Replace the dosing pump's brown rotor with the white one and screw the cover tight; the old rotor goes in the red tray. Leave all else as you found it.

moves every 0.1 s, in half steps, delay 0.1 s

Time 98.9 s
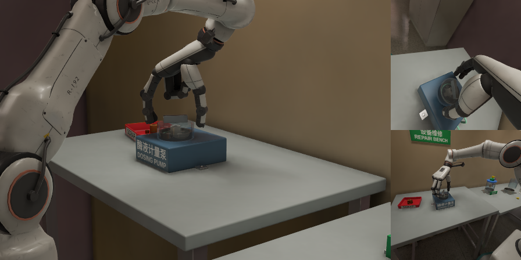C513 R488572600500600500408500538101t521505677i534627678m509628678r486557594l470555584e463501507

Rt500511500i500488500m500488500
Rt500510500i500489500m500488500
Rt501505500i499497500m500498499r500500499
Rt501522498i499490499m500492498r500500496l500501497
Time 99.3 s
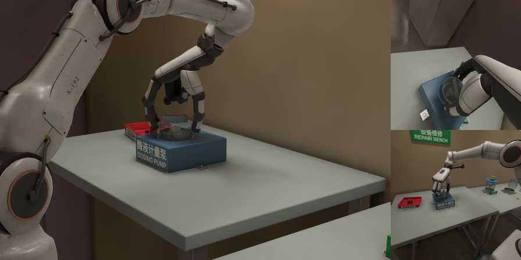C513 R488573600500600500408500538084t521513677i534617678m509618678r486557594l470555584e463501507

Rt502538494i498483498m500485496l501500496
Rt503541493i498479498m500481496r500500496l501501496
R498496498t503543492i498476497m500478495r500500496l501501496
Ri498475497r500500496
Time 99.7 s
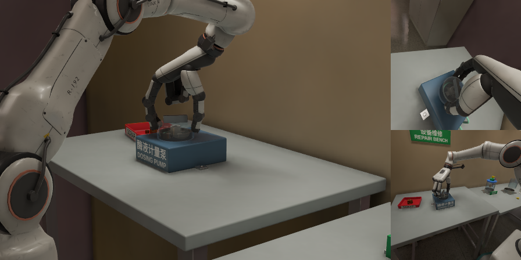C513 R489573600500600500408500538081t521515677i534618678m509619678r486557588l470557579e463501507

Rr500501496l500501497
R500496498500500500500i498476497r500501496l500501497
hold
R500496498500508500500r499501496l500501497
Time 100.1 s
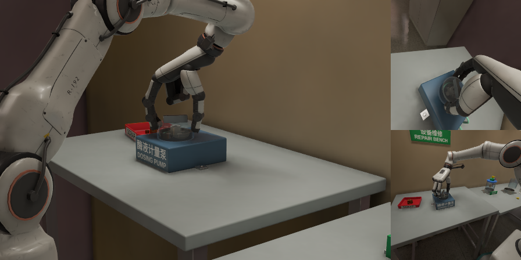C513 R489573600500600500408500538081t522515677i534617678m509618678r487558584l470558576e463501507

R500496498500520500500
R500496498500534500500
R500498498502546500500m499478496r500502498l500501498
R500498498502554498500
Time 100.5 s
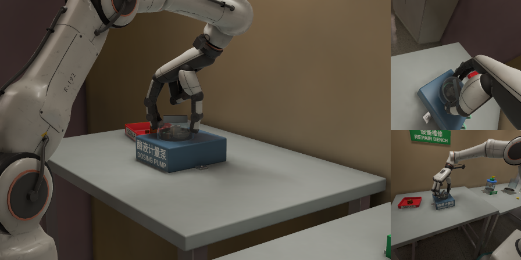C513 R488573600500600499419500558081t520515677i535617678m510618678r486559581l469559573e460496502

R500498496502554498500
R500498498502552498500
R500498498502550498500t507543492r499501499
R502496498502548498500t511543492i496478497
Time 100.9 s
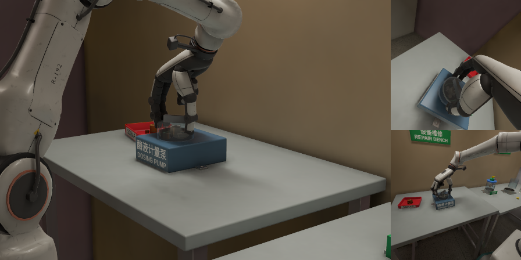C513 R488573600499600499446500584080t511515676i537614678m511619678r486560580l469560572e453489492

R500498498500500500500t518543492
Rt525543493m496477495
Rt524544492i495480497
hold
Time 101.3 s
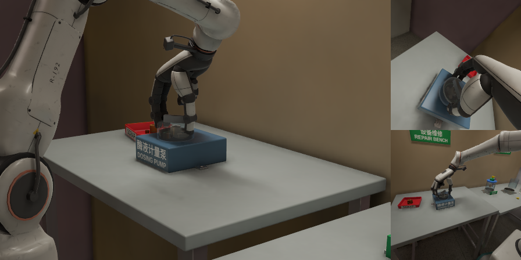C513 R488573600499600500443500582080t513515676i536615678m510618678r485561579l469560572e454489493

Rt521544492i495479497
Rt519542494i496480498m497479496
R500500498t510521499i498490499m499490498
R500502498t499500500i501500500m501500500
Rt500499500i500501500m500501500
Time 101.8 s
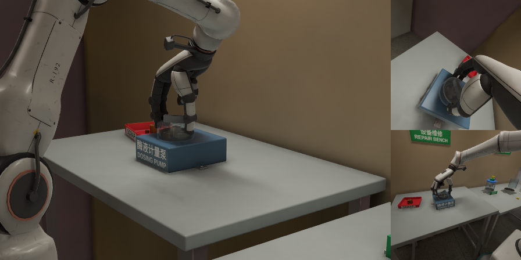C513 R488573600499600499443500582082t512514676i537615678m510619678r485561579l469560572e454489493

Rt501499500i500502500m500501500
Rt502499500i499502500m499502500
Rt502497500i499503500m500503500
R500494496t505492500i498509500m499509500r500497504l500499502
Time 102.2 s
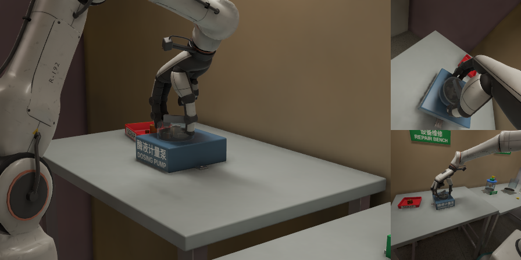C513 R488574600499600499445500584086t512512676i536618678m510621678r485561579l469560572e453489493

R498484496t506489500i498514500m499513500r500497509l501497508
R500464498t506487500i498516500m499516500r500498507l501498505
R500442496t504487501i499514500m500514500l501498507
R510426483500500498500t502492501m500508500r500500503l501499506
